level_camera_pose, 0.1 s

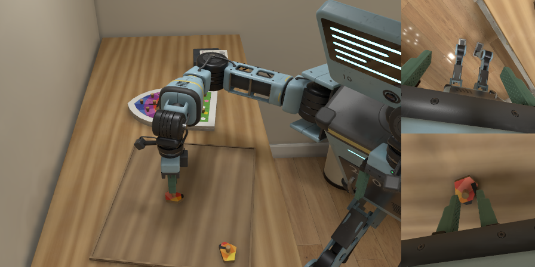R -84 860 911, 0 100 0, -1 0 100, 27. L 353 626 591, 0 100 0, -66 0 76, 110. Base. Camera 915, 0 60 80, 100 1 0
R479715478500600500499500600027 L588657398500600500434500576110 B500500500

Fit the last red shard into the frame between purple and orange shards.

R479716476500600499502501600027
